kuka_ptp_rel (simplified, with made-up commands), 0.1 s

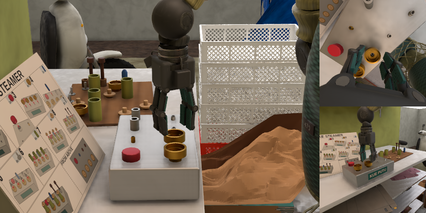R joints 165 -6 30 120 -3 -44 106, 537 41 133, 0 0 -100, -96 -27 0, 53. Torso joints 466. Camera 732 1112 581, -14 -92 -35, -99 16 -2

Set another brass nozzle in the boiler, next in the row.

PTP_REL {A1 0.02, A2 1.04, A3 -0.95, A4 0.35, A5 -0.92, A6 -0.16, A7 -1.53}
